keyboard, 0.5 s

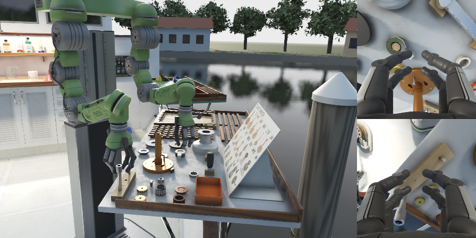R -206 473 945, 0 100 -1, 77 1 64, 22, tips 18 -19 147, 18 19 147, -18 19 146, -18 -19 147. L 36 464 1195, 0 100 0, 48 0 -88, 16, tips 18 16 147, 18 -16 147, -18 -17 147, -18 17 147. Base. Camera 549, 1 28 96, 100 -2 0

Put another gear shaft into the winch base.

R> d4 r10 w47 q27
